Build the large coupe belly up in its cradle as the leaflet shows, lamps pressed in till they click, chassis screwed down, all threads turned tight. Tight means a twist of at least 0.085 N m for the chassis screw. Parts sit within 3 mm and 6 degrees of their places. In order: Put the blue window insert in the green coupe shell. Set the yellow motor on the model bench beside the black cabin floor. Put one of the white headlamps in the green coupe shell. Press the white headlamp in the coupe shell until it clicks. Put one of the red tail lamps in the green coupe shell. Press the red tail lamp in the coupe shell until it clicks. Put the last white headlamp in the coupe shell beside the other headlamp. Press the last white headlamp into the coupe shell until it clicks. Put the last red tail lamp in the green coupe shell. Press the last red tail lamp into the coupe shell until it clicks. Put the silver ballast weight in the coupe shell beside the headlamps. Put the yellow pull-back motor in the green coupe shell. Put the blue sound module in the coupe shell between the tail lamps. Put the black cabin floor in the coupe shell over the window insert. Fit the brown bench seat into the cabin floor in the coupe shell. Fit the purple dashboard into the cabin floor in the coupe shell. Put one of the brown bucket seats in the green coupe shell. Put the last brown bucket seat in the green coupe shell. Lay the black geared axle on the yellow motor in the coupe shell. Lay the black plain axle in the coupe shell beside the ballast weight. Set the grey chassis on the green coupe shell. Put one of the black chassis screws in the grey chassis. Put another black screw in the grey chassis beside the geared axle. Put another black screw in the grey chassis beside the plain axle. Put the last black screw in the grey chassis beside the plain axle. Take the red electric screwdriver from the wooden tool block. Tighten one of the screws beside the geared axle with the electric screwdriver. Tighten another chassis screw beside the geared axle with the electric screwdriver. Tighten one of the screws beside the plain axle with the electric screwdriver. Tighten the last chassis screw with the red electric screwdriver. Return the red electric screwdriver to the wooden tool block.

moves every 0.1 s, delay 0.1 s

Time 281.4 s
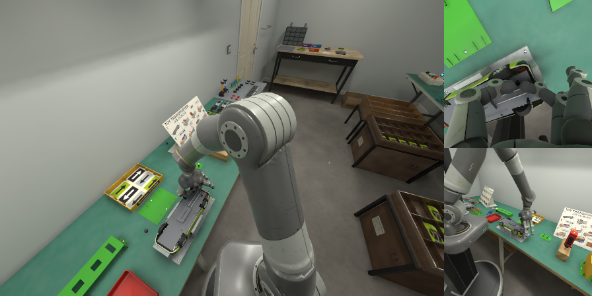C545 R464678348497600500583503556007t500483658i530608669m500514660r470608670e515538300

Ri500512491r500513490
Ri500507494
Ri500504496r500504497
Rr500503497
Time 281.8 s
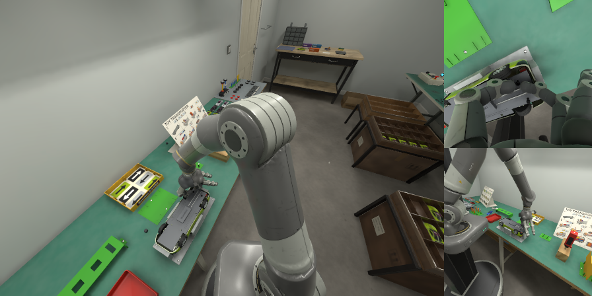C545 R464678348497600500583503556008t500483658i530622659m500514660r470622660e515538300

R500497500
R500491500i500501499
R499486507500503500500
R498484518500508500500
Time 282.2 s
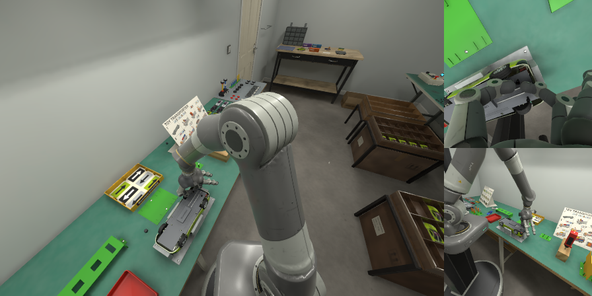C545 R464676348497600500583503555008t500483658i530624657m500514660r470624657e516537299

R497488531500514499500
R496495545500519498500
R494501555499523498500
R493505559500525499500
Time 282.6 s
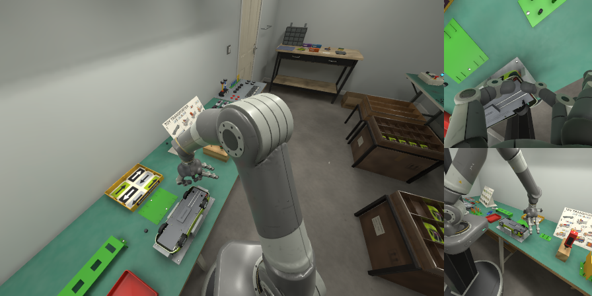C545 R462672364499600500594501534008t500483658i530624657m500514660r470625657e511543307

R494509557500525499500
R494515553500523499500
R495523545501519499500
R497530533501514499500
